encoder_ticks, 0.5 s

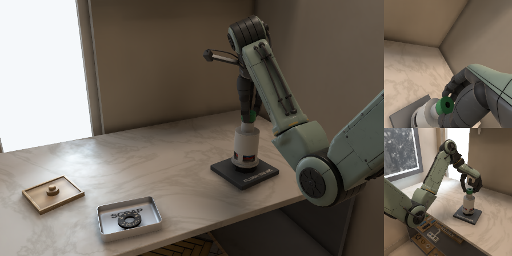R joints -9 24 112 -33 -111 39, 637 -8 194, 0 0 -100, 66 -75 0, 34, tips 16 26 149, 31 80 150, 7 80 150, -13 51 68. Torso joints 574. Base. Camera -132 484 550, 84 -35 -41, -38 -92 1
1946,2326,3318,1669,790,2489,34,16,26,149,31,80,150,7,80,150,-13,51,68,574,0,0,2048

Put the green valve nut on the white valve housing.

1949,2306,3340,1686,819,2468,58,19,16,149,30,93,150,8,95,150,-13,50,75,573,0,0,2048
